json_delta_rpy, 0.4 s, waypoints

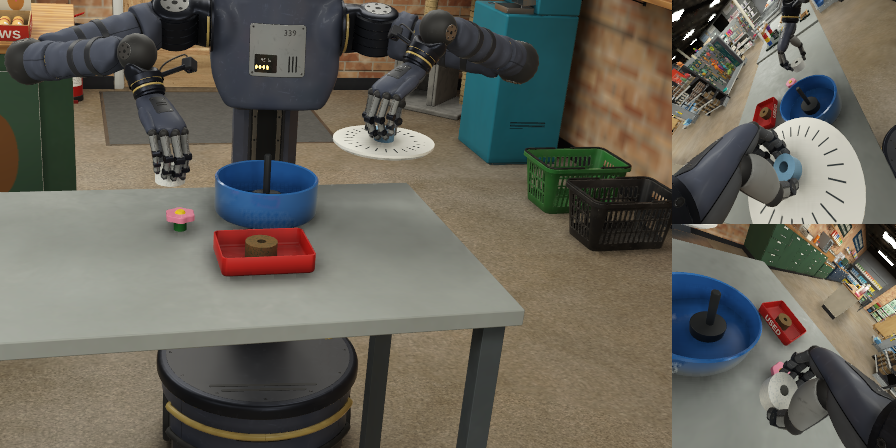R 495 -226 96, 0 0 -100, 87 48 0, 48, tips 15 15 124, 21 78 126, 3 78 126, -12 72 122, -28 73 109. L 445 183 164, 0 0 -100, -50 87 0, 32, tips 15 -23 124, 20 -70 125, 5 -70 125, -12 -65 122, -28 -66 109. Base. Camera 2189 -208 692, -91 16 -38, 15 99 7

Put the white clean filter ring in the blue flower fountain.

{"right": {"position": {"x": -21.8, "y": 150.7, "z": 65.3}, "rotation": {"roll": 0.0, "pitch": 0.5, "yaw": 0.9}, "grip": 0.35, "thumb": {"thumb_x": 1.3, "thumb_y": 25.1, "thumb_z": -5.0}, "index": {"index_x": -0.7, "index_y": -15.6, "index_z": -2.3}, "middle": {"middle_x": 0.9, "middle_y": -11.1, "middle_z": -2.9}, "ring": {"ring_x": 0.0, "ring_y": -0.1, "ring_z": 0.0}, "little": {"little_x": 0.1, "little_y": 0.2, "little_z": 0.0}}, "left": {"position": {"x": 0.0, "y": 0.1, "z": 0.7}, "grip": 0.18, "thumb": {"thumb_x": 1.3, "thumb_y": -16.5, "thumb_z": -4.0}, "index": {"index_x": 0.4, "index_y": 8.2, "index_z": -2.0}, "middle": {"middle_x": -0.5, "middle_y": 7.3, "middle_z": -2.6}, "ring": {"ring_x": 0.0, "ring_y": 0.1, "ring_z": 0.0}, "little": {"little_x": 0.1, "little_y": 0.1, "little_z": 0.0}}, "base": {"forward": 0.1, "left": 0.0, "turn_left": 0.0}}
